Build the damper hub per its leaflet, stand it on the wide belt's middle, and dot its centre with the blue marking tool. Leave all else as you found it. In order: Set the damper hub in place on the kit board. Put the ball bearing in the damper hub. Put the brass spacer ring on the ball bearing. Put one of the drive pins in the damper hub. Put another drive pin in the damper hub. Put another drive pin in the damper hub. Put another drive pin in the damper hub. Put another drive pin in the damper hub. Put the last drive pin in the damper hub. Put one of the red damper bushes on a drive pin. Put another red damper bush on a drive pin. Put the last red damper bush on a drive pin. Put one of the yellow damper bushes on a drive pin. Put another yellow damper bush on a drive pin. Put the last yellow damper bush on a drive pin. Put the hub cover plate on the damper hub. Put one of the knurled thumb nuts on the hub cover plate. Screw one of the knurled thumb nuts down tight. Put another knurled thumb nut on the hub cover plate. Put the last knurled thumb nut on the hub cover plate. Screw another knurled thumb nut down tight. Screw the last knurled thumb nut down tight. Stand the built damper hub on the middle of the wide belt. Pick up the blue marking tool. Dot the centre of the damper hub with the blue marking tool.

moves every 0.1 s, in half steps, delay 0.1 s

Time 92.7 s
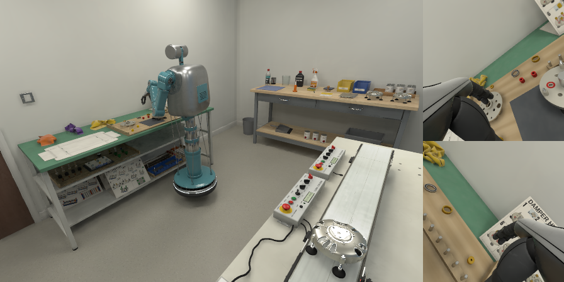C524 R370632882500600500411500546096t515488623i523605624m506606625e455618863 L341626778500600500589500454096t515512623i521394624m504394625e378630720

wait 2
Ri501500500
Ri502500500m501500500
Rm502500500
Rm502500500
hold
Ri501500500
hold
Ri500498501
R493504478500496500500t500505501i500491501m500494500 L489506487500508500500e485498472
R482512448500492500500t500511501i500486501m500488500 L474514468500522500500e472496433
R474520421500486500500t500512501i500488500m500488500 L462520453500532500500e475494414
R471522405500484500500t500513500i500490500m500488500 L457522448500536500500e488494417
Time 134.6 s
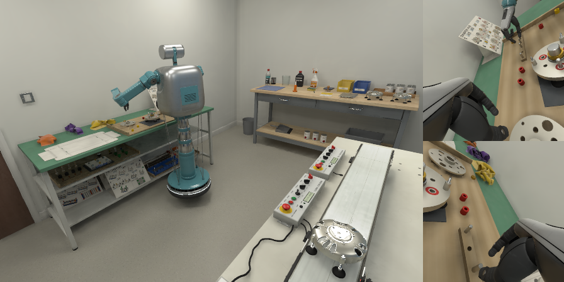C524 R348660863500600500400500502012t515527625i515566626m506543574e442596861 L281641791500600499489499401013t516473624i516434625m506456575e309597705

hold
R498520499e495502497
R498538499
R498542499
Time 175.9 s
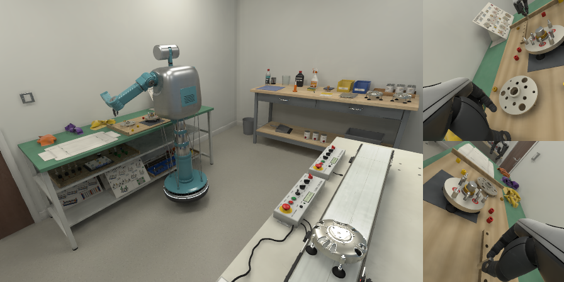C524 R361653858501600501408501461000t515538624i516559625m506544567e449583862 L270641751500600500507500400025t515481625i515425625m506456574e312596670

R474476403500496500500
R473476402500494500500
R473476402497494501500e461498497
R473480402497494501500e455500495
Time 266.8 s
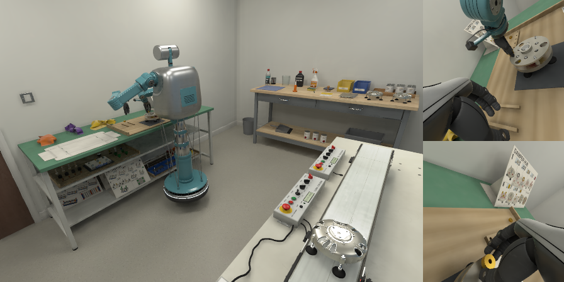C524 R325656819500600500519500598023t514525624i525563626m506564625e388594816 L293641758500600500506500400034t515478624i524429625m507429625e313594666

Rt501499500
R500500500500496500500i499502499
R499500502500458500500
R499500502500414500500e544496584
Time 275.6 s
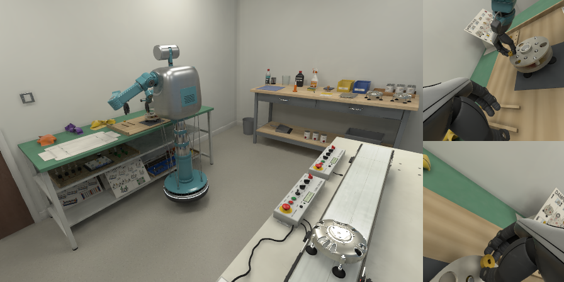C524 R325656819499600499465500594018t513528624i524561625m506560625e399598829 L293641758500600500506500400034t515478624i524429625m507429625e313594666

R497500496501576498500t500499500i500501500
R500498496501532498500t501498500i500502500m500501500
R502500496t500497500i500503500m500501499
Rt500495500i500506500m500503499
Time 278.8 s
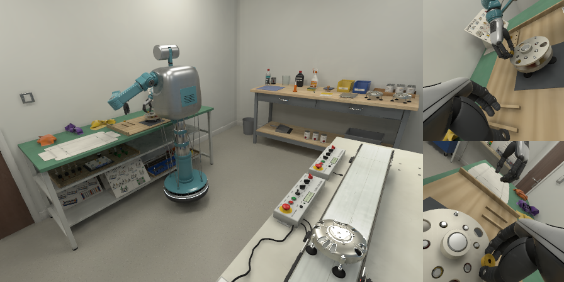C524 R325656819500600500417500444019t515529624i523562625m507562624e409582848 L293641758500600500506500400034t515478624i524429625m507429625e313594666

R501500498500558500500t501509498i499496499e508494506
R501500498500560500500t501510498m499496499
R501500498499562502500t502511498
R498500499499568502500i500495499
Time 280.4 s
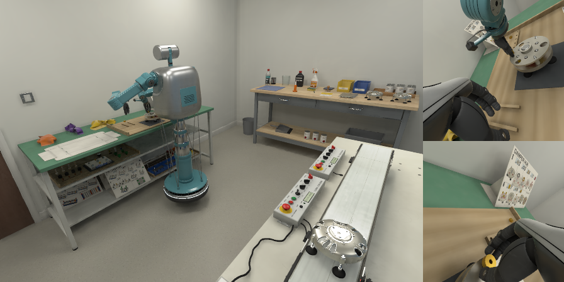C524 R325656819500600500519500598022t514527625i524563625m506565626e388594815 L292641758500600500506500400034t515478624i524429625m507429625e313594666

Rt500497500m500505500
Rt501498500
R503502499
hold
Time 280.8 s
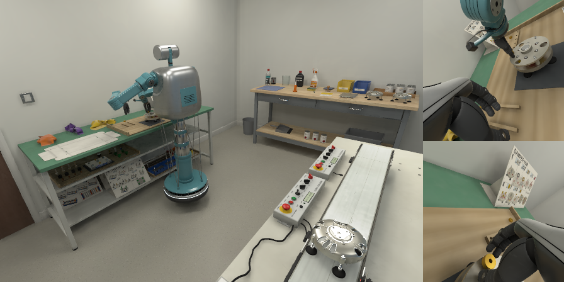C524 R325656819500600500519500598032t514523625i524570625m506570625e388594815 L292641758500600500506500400034t515478624i524429625m507429625e313594666

R502502501500480500500
R499502502500436500500
R499502502500400500500e551496597
R502500501500388500500
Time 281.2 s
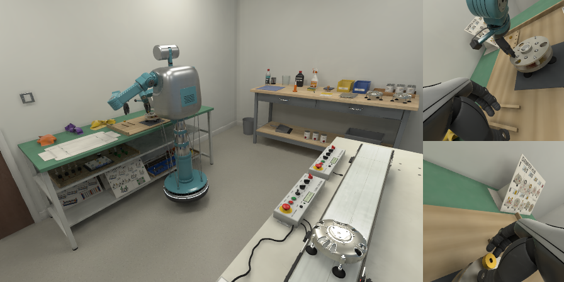C524 R325657818500600501499499600032t515523625i524570625m506570625e392595821 L292641758500600500506500400034t515478624i524429625m507429625e313594666

R503500499498388499500
R503500499498386499500e560468584
R502500501498386499500
R502500501498386499500t499500500e544456557
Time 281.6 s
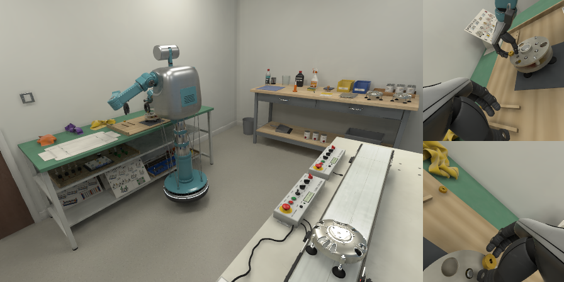C524 R325657818500600500425500566032t516523625i524570625m506570625e404590841 L293641758500600500506500400034t515478624i524429625m507429625e313594666

R500500500497396501500t500506500i500496500m500495500
R499500502499420502500e508452524
R499500502499436502500t500506500i500496500m500495500
R498500504498442499500t499505500i500496500m500495500e481450501
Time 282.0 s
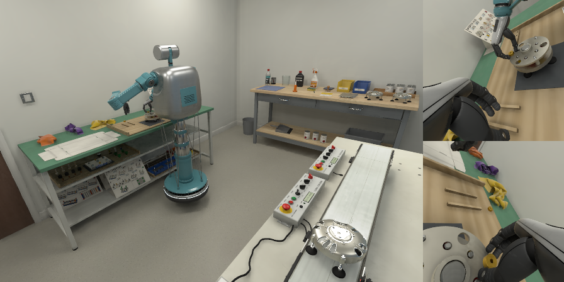C524 R326657818500600500400500499025t516527625i524567625m506567625e410581850 L293641758500600500506500400034t515478624i524429625m507429625e313594666

R498500504498446499500t499504500i500496500m501500500
R496500503499450502500t499499500i500496501m500501500
R496500503501452503500i500496500
R496500503500452500500i500494500e507552490
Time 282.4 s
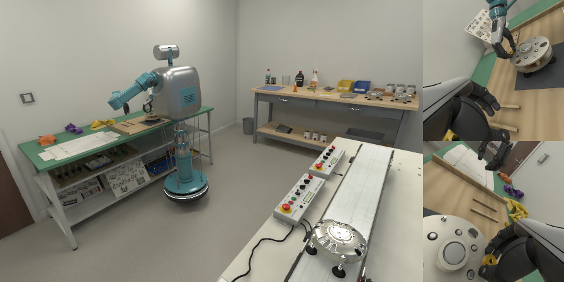C524 R326657818500600500408500460020t517529625i524563626m507566626e407574849 L293641758500600500506500400034t515478624i524429625m507429625e313594666

R499500502500452500500t499504499i500498499m500498499
R500500500499466502500t500509498i499497499m500496499e501540485
Rt500513497i499496498m500495498
R499500502500514500500t500511497m500497499
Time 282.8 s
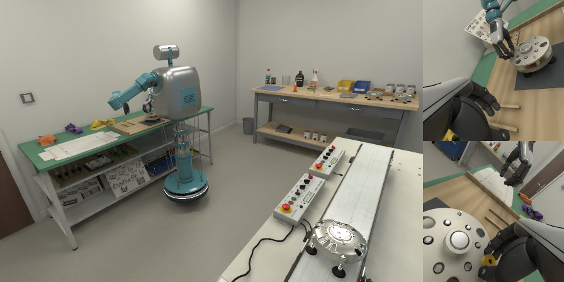C524 R325657818500600500425500434020t517528625i524561626m506564625e408584847 L292641758500600500506500400034t515478624i524429625m507429625e313594666

R497500501501538498500e512486515
R497500501503554499500t500509498
R500500500500558500500t500507498m500499499e510480515
R500500500499558502500t501508498m500498499
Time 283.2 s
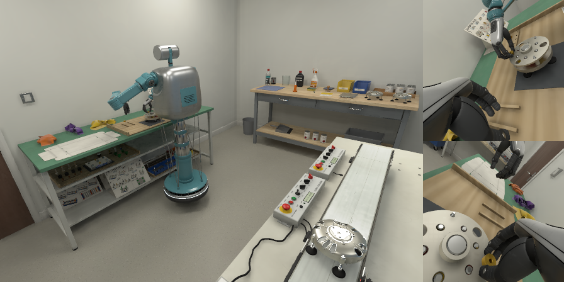C524 R325657819501600501412501452018t516530624i525561625m506564625e409581849 L293641758500600500506500400034t515478624i524429625m507429625e313594666

R500500500499562502500t501509498
R500500500500564500500t502510498i498495499m500497499
R498500499500570500500
R497500501500588500500
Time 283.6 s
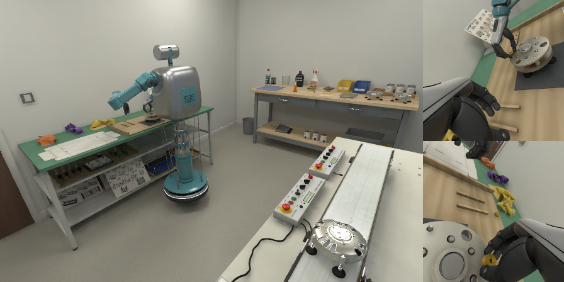C524 R326657818500600500400500495018t515530624i525562625m506564625e411583850 L293641758500600500506500400034t515478624i524429625m507429625e313594666

R499500502502604501500e471546456
R499500502502612501500
R499500502502614501500e443532427
R499500502502614501500
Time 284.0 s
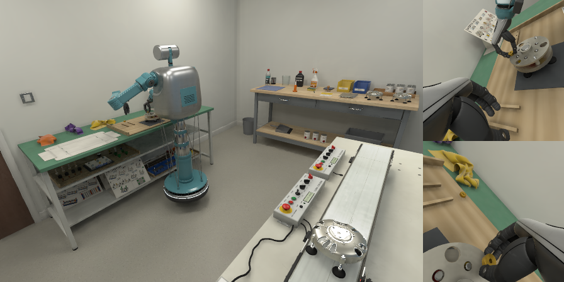C524 R325657818500600500421500562018t516530625i524562626m506564625e406593841 L293641758500600500506500400034t515478624i524429625m507429625e313594666

R500500500503614499500t501506499i499496499m500498500
R500502500501614498500t500502500i500499500m500499500e432496401
R502500501501598498500t500499500i500501500m500501500
R503500499502556501500t501499500i500502500m500502500
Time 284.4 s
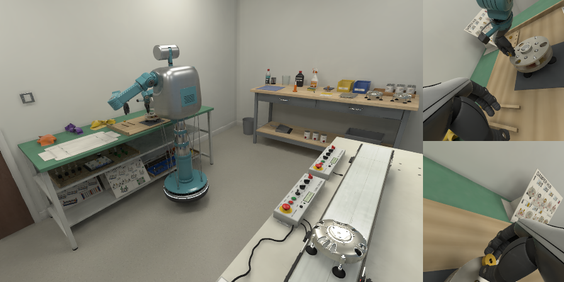C524 R325656819500600500495500600019t515529625i524562626m507564625e393596822 L293641758500600500506500400034t515478624i524429625m507429625e313594666

R503500499500518500500t501498500i500502500m500502500
R501500498500502500500t501498500i500502500m500503500
Rt500494500i499508500m500506500
Rt500496499i500507499m500504500
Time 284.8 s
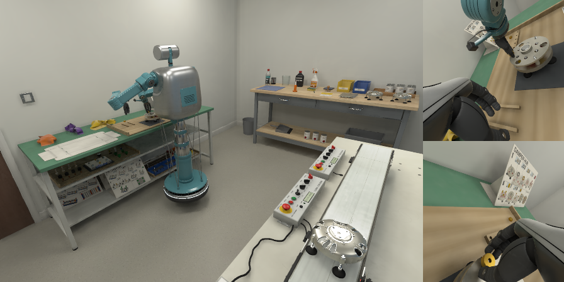C524 R325656819500600500520500598024t516527625i524565626m507567625e389595815 L293641758500600500506500400034t515478624i524429625m507429625e313594666

Ri500504499m500501500
hold
R501502503
R499502502500498500500i500499500
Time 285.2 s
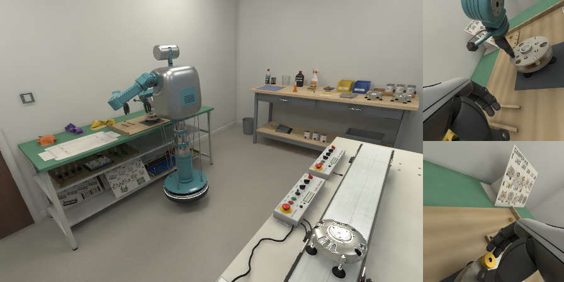C524 R325656818500600500519500598032t516523624i524571625m507570625e389595815 L293641758500600500506500400034t515478624i524429625m507429625e313594666

R498500504500466500500m500501500e514496537
R499500502500422500500
R502500501500396500500
R502500501500388500500e560484597
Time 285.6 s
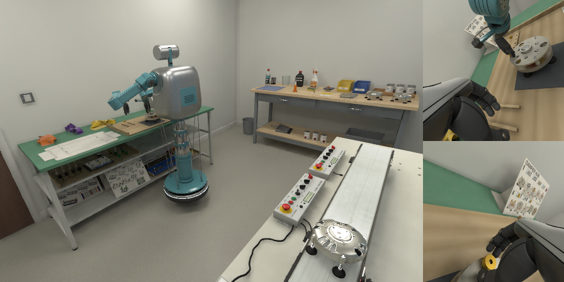C524 R325657819500600500492500600032t516523624i524570625m507570625e393595823 L292641758500600500506500400034t515478624i524429625m507429625e313594666

R500500500500386500500t499500500
R501500498498386499500e557468580
R501500498498386499500
R500500500498388499500e539454555
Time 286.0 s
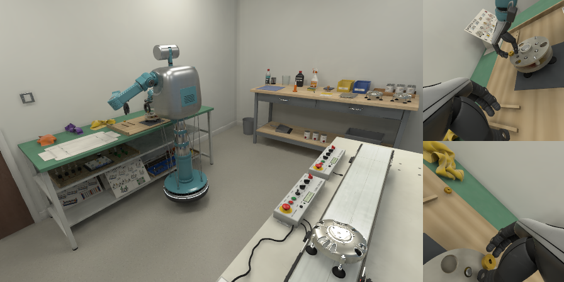C524 R325657819500600501421500561032t515523624i524570625m507571625e405590842 L293641758500600500506500400034t515478624i524429625m507429625e313594666

R499500502497404501500
R499500502497424501500e502450522
R499500502497438501500
R499500502499442502500m500499500
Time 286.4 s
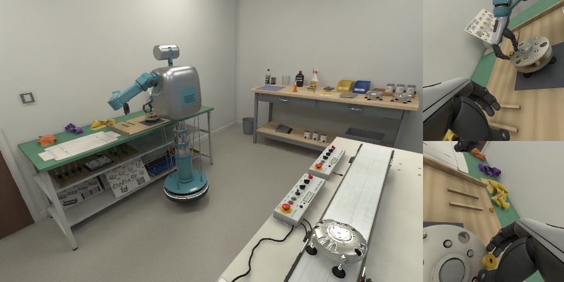C524 R325657818501600500400501495032t515524624i524571625m507571625e410581850 L293641758500600500506500400034t515478624i524429625m507429625e313594666

R499500502499446502500t500504500i500499500m500495500
R500500500500450500500
R499500497500450500500i500498499m500495500
R503500495498448499500t500503500m500495500e504554484
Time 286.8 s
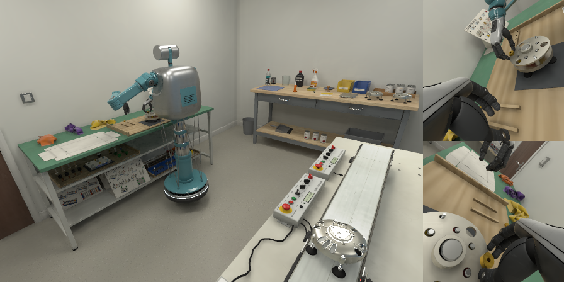C524 R325657820500600501410500457030t515526624i523575626m507567625e407576850 L292641758500600500506500400034t515478624i524429625m507429625e313594666

R501500498500444500500t500498500m500495500e496560473
R499502502500428500500i500501500m500495500
R500502500500416500500t500501500m500500499
R502500496500438500500t501506499i500498500m500499499
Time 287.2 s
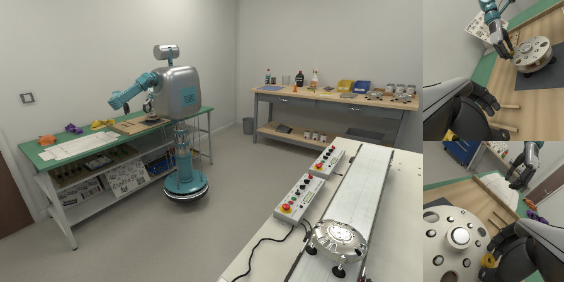C524 R325657819500600500436500423026t515526624i523572625m507562625e405587844 L293641758500600500506500400034t515478624i524429625m507429625e313594666

Rt501509499i500496500m500498499
R501500503503524499500
R499500502503564499500m500496499e552488557
R500500500500580500500t501507498i500498499m500495498
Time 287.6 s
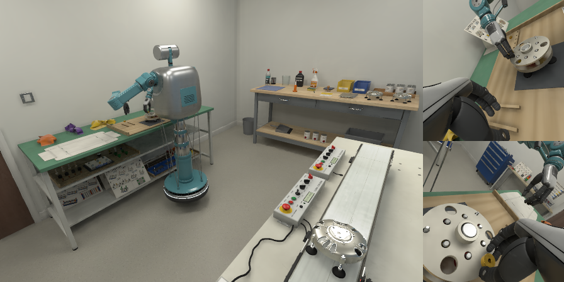C524 R325657819500600500453500412022t515529624i523569625m507562625e401588839 L293641758500600500506500400034t515478624i524429625m507429625e313594666

R502500496499572502500m500494498
R502500496499562502500i500498500e518460530
R502500496499556502500e506462519
R502500496497556501500t502507499
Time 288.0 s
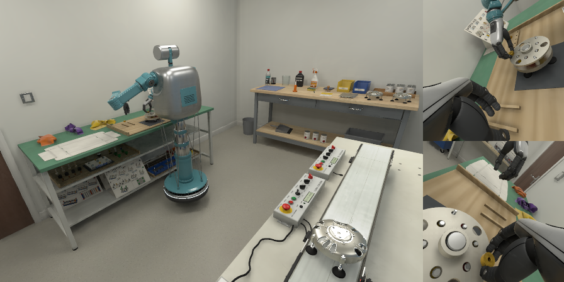C524 R325657819501600501415501448020t514530624i523567624m507561625e409581849 L293641758500600500506500400034t515478624i524429625m507429625e313594666

R503500495497556501500
R501500494499558502500
R500500496500560500500
R500500496500570500500
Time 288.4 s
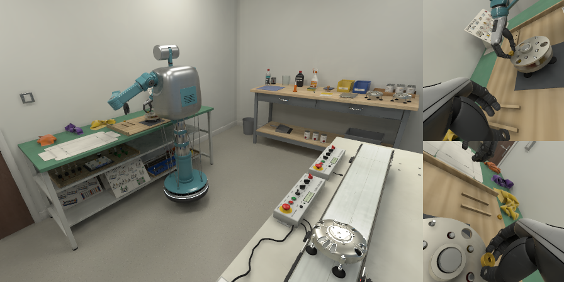C524 R325657819500600500401500486019t513530624i523566625m507562625e410580850 L292641758500600500506500400034t515478624i524429625m507429625e313594666

R498500495499592502500t505507499m499494498
R498500495501608503500
R497500494501612503500t506507499e452542436
R495500493501614503500
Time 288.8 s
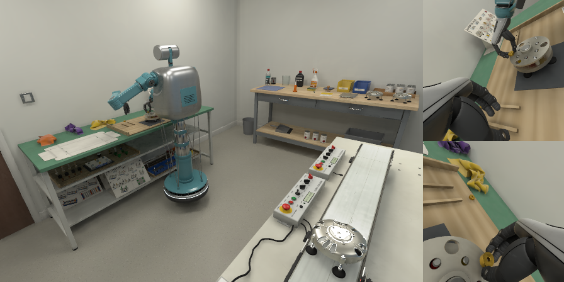C524 R326657820501600500412501548017t512531624i523566625m506559625e408590845 L293641758500600500506500400034t515478624i524429625m507429625e313594666

R494500494502614501500t507507498
R494500494502614501500t505504499m500499500e432518401
R493500496502614501500t501500500m500501500e429498395
R493500496502594501500t501499500i500501500m500502500e439482409
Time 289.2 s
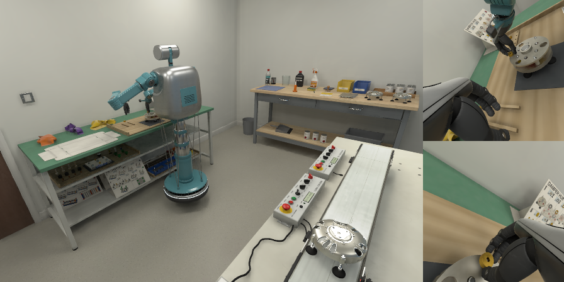C524 R326657819500600499477501597017t511531624i523566625m506558624e396596827 L293641758500600500506500400034t515478624i524429625m507429625e313594666

R496500498503550499500t501499500i500502500m500502500
Rt502498500i500503500m500501500
R500500500502502501500t501498500i500503500m500501499
Rt503494500i500505500m500508499
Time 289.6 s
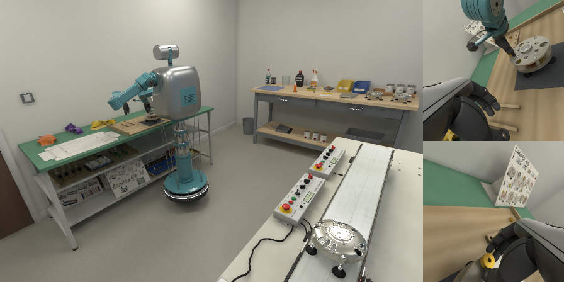C524 R325657819501600500519500598022t510528624i523568625m506562625e388593815 L292641758500600500506500400034t515478624i524429625m507429625e313594666

Rt504494500i500503500m500508500
Rt504495501i500501501m500506501
Rt504497501i500498501
R497500501
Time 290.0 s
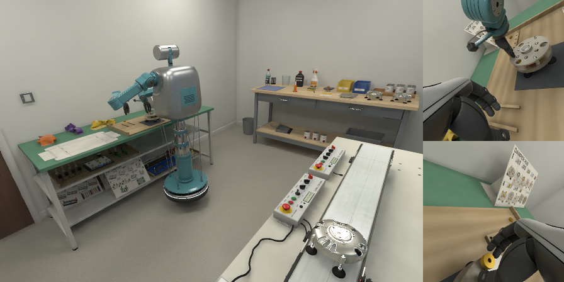C524 R325657819500600500519500598034t514522624i523572625m506570625e388593815 L292641758500600500506500400034t515478624i524429625m507429625e313594666

R496500500500496500500t502499500
R496500500500458500500
R497500501500414500500t501500500
R502500501500392500500t499502500e557490602
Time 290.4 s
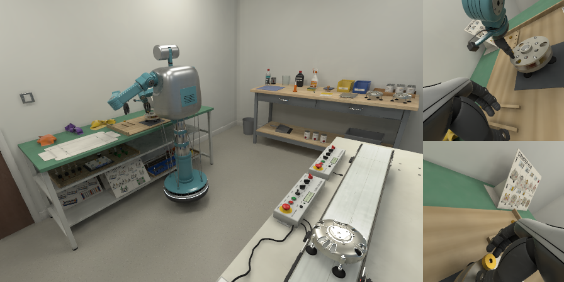C524 R324657819500600500507500600034t517521625i523570626m506570625e390594818 L292641758500600500506500400034t515478624i524429625m507429625e313594666

R503500499500388500500t498502500
R503502499498388499500e559470590
R500502500498386499500
R502502501498386499500e551460566
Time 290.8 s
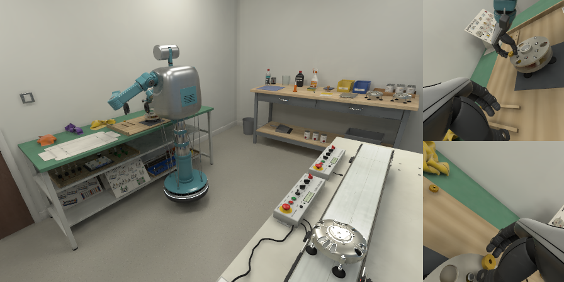C524 R325657818500600501433500574032t516523625i523570626m506570625e401590838 L293641758500600500506500400034t515478624i524429625m507429625e313594666

R502502501497388501500t499503500i500497500m500498500
R501500503497408501500t499505500i500494500m500495500
R501500503499432502500t499505500i500494500e498450517
R499502502499444502500t499505500m500495500
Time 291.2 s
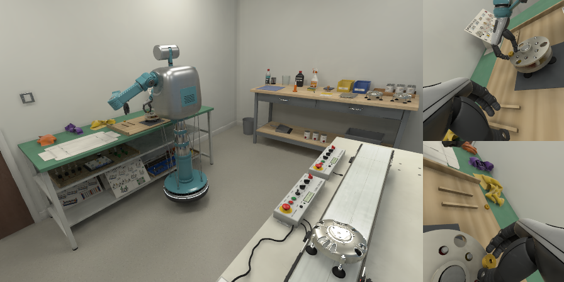C524 R325657818501600500400501505027t516526624i523567626m506568625e409582849 L293641758500600500506500400034t515478624i524429625m507429625e313594666

R501502498498446499500t500502500i500498499m500495500
R499502502500450500500t500499499m500495500
R495500504500454500500t500502499i500497499m500499499
R497500501500454500500t499508498i500495499m500499499
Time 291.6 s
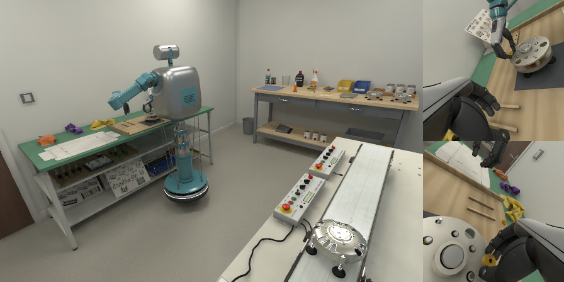C524 R325657818500600500406500466021t516528625i523565625m506563626e406573849 L293641758500600500506500400034t515478624i524429625m507429625e313594666

R500500500500454500500t500511498i500494499m500499499e512558490
R500500500500454500500
R500500500499468502500t499508498m500498499
Re501518494
